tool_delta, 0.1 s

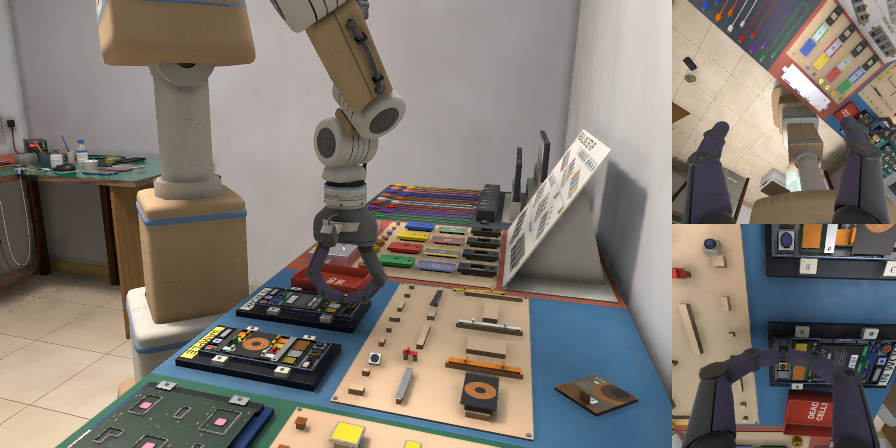R 13 312 723, 0 100 0, -94 0 33, 3, tips 0 -11 131, 0 9 131. L 29 -142 1275, 0 100 0, 42 0 -91, 126, tips 0 75 146, 0 -74 147. Base. Camera 1145, 0 26 97, 100 0 0

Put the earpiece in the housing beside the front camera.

R500501506500500498497t500504498i500494497 L500500500500500500500 B500500500
